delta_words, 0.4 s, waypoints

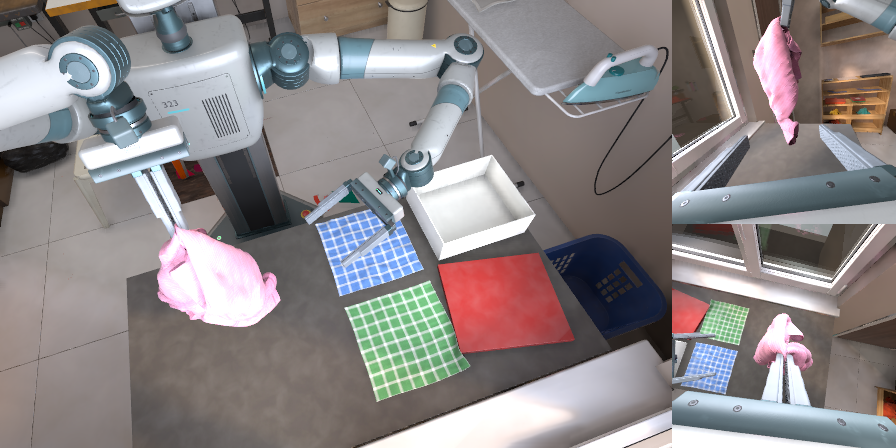R -290 527 337, 9 94 -33, -93 -3 -36, 5. L -68 763 441, -79 21 -57, -59 0 81, 128. Base. Camera 1048, -6 85 53, 100 7 0

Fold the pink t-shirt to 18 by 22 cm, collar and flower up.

R left 4 near 1 tipnear 2 ccw 15 tipleft 5 close 2 L right 0
